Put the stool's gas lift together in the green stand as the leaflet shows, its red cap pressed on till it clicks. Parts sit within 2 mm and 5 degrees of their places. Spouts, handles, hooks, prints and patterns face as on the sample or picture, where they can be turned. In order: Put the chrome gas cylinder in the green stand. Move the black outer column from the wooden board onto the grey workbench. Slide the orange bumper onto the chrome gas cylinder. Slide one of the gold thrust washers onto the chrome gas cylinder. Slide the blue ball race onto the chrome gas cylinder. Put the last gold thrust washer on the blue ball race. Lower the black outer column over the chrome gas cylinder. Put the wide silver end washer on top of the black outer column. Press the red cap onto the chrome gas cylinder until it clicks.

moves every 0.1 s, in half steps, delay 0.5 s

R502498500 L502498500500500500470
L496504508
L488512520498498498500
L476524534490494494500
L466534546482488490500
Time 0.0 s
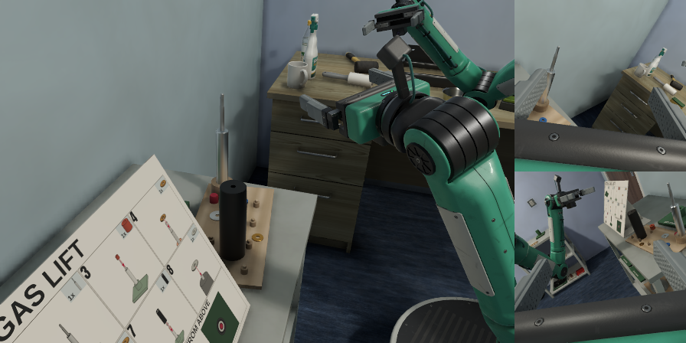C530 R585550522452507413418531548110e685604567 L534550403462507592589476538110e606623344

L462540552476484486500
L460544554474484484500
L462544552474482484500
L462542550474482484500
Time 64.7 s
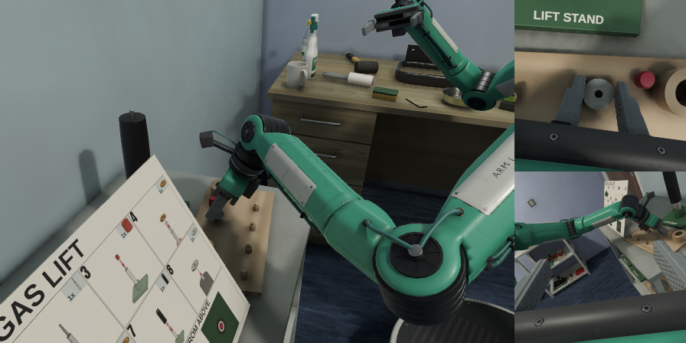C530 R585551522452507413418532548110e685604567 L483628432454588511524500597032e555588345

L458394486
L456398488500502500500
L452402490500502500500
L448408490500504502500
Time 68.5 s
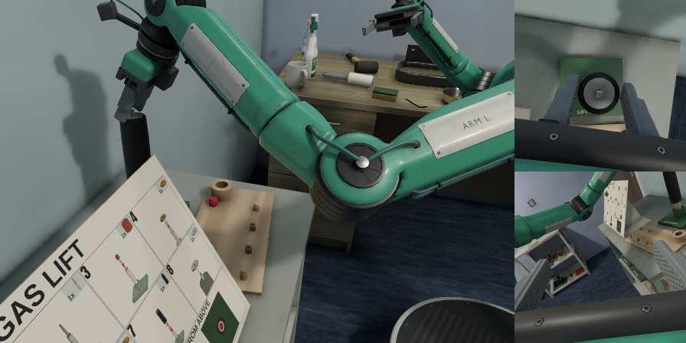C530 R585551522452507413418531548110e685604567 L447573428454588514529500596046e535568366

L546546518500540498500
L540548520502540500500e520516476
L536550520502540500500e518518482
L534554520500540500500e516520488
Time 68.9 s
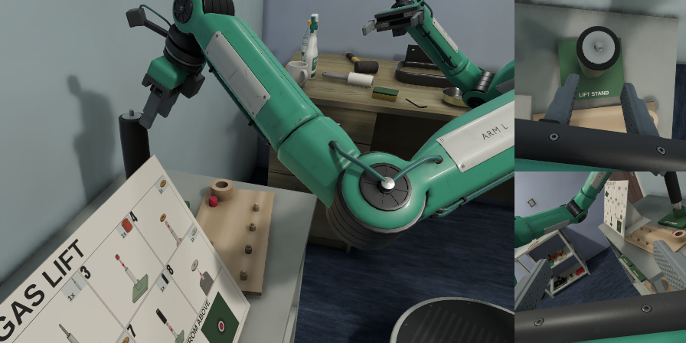C530 R585550522452507413418531548110e685604567 L460576425455588518538500592046e540569355

L530554522500538500500
L528554524500538500500
L526556526500540500500
L526556526500540500500
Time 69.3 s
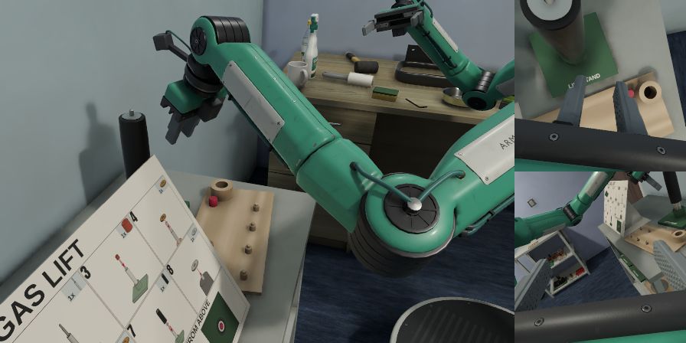C530 R585551522452507413418532548110e685604567 L469586429463588531563500577030e545572346

L522556524500538500500
L522556526500538500500
L520556526500538500500
L518556526500540500500
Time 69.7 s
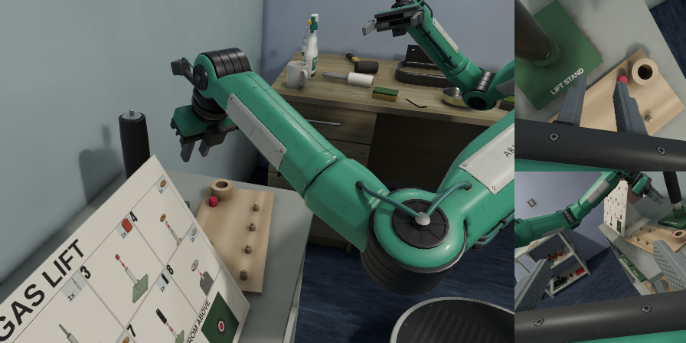C530 R585550522452507413418531548110e685604567 L475598434473588540583500556030e549575344

L516556528500538500500
L514556528500532500500
L510546524500520500500
L508532518500510500500
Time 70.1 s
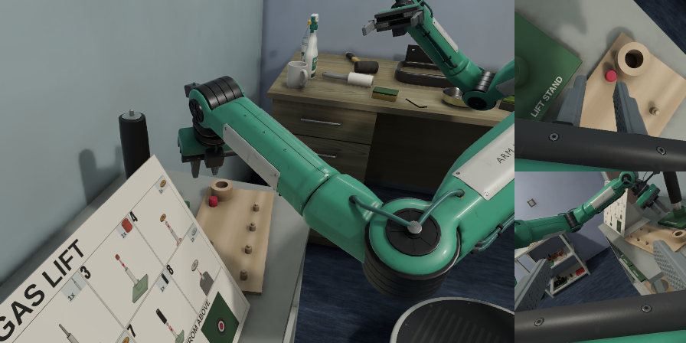C530 R585550522452507413418531548110e685604567 L480611439486588546595500530030e550580346

L504514510
hold
hold
hold
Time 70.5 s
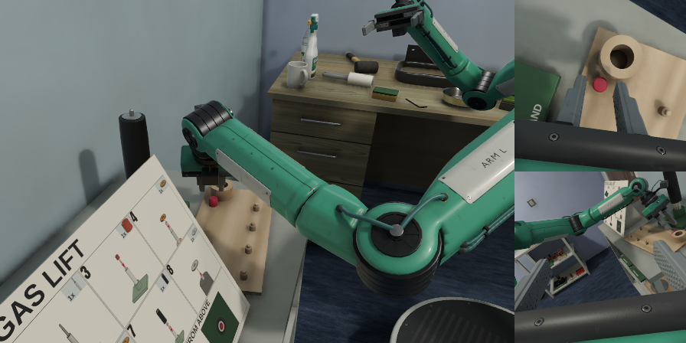C530 R585551522452507413418531548110e685604567 L482624445498588548600500504030e549585352

L502506496
L500514494
L500526494
L502534496
L502538496
L502538496496500500470
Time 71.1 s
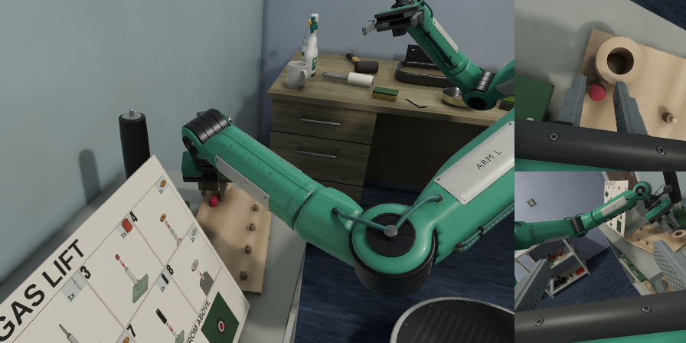C530 R585550522452507413418531548110e685604567 L483627447499588548600500502030e549587354

hold
hold
hold
L504534496
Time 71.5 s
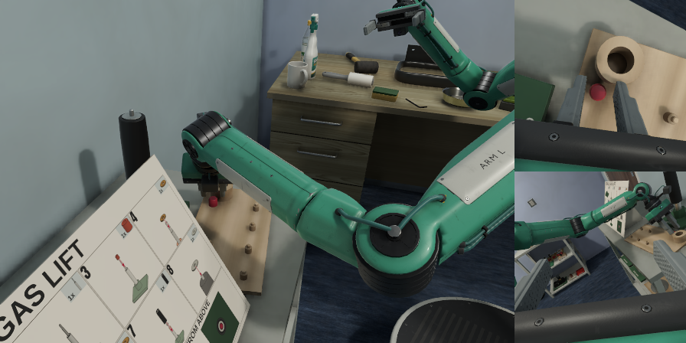C530 R586550522452507413418531548110e685604567 L483627447499587550600500502030e549588354

L504518496
L502498496492498498500
L500464494494490498500e492490502
L496428492496482500500
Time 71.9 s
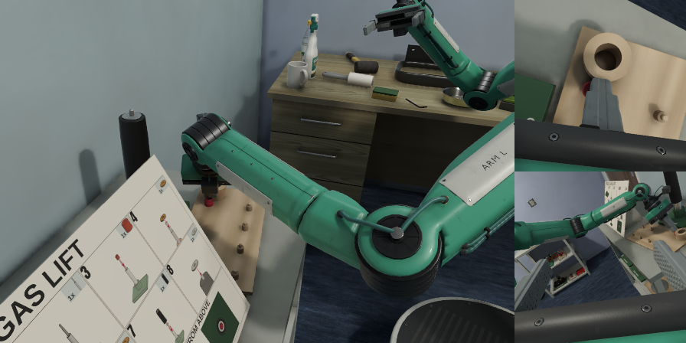C530 R586550522452507413418531548110e685604567 L482627447499586552600501502000e550588354

L492414488498474500500
L490424486498466500500
L486432486500462500500
L482434484500464500500
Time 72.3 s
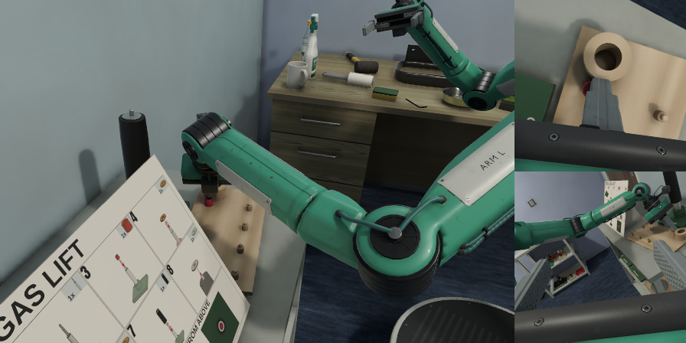C530 R585551522452507413418532548110e685604567 L482627446499587550600500502000e549588353

L480432480500464500500
L480434478500464500500
L478434476500462502500
L478436478500462500500
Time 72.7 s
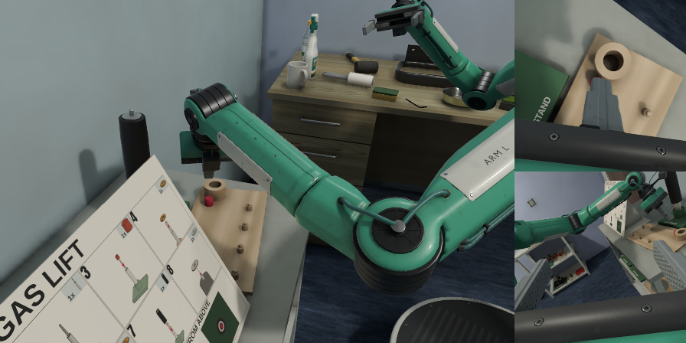C530 R585550522452507413418531548110e685604567 L480612444490588547598500521000e548582351

L474436476500462500500e486486514
L472440474500464500500e486490518
L472442474500464500500
L470442474500464502500
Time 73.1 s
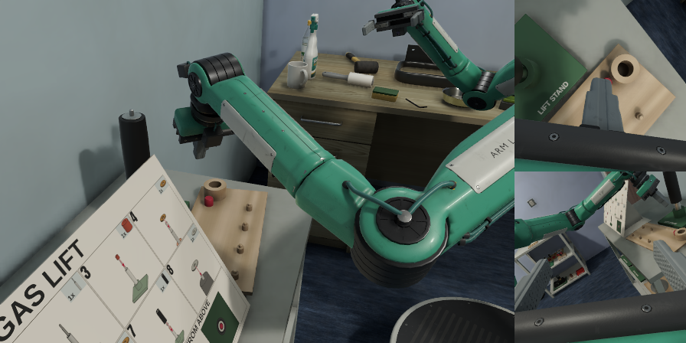C530 R585550522452507413418531548110e685604567 L475599440478588543588500547000e546577349

L466442474498464502500
L462446474498464500500
L456448474500466500500
L456456476500472500500
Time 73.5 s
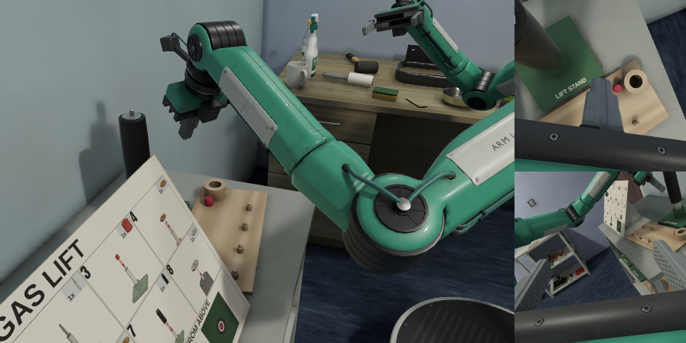C530 R585550522452507413418531548110e685604567 L469586435467588535572499569000e544573350

L462466484500482500500
L472480492500492502500
L486490496
hold
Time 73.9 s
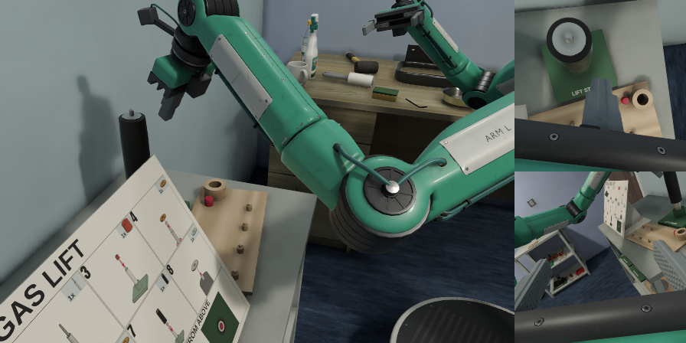C530 R585550522452507413418531548110e685604567 L461574429459588525551500586000e540569355

hold
hold
hold
hold
